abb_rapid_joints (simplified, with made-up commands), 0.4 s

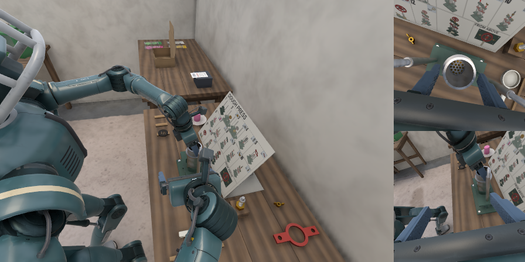R joints 43 92 -33 123 -41 58 -49, 369 -232 319, 21 81 -55, 95 -30 -7, 110. L joints 92 4 -88 82 -106 84 65, 509 -75 207, 32 -8 -94, -23 -97 0, 70. Torso joints 325. Base. Camera 209 -491 749, 44 60 -67, 83 -56 5
T_ROB_R: MoveAbsJ [42.7,92.2,-32.9,122.7,-40.5,58.0,-48.7], v10, fine, tool0;
T_ROB_R: g_MoveTo 110.0;
T_ROB_L: MoveAbsJ [91.6,3.9,-87.8,81.9,-106.2,84.3,65.1], v10, fine, tool0;
T_ROB_L: g_MoveTo 70.1;
Set_torso [325.1];
Set_base [0.0,0.0,0.0];

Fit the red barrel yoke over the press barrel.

T_ROB_R: MoveAbsJ [42.7,92.1,-32.9,122.7,-40.6,58.0,-48.6], v10, fine, tool0;
T_ROB_L: MoveAbsJ [93.6,14.4,-84.5,101.9,-103.4,88.5,73.9], v200, fine, tool0;
